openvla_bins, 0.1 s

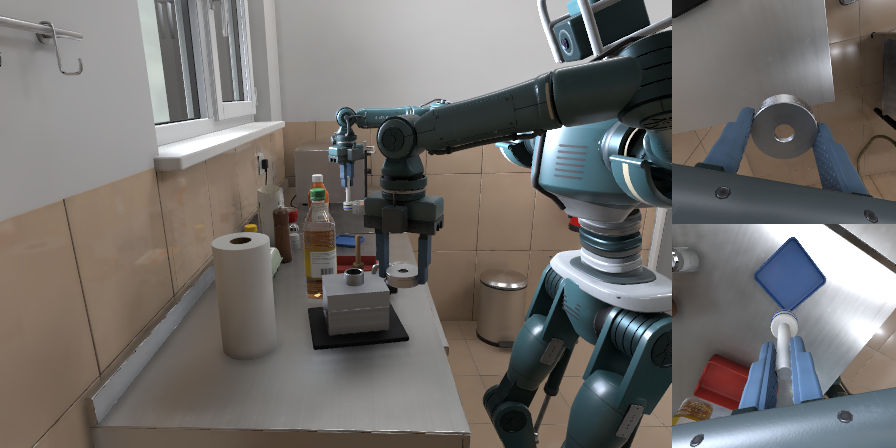R 37 -134 1442, 3 96 29, 78 -20 59, 13. L 105 75 693, 4 96 28, 87 10 -48, 53. Base. Camera 1346, -3 -96 -28

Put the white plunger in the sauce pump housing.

131 131 110 129 139 132 0 128 128 128 128 128 128 101 128 128 128
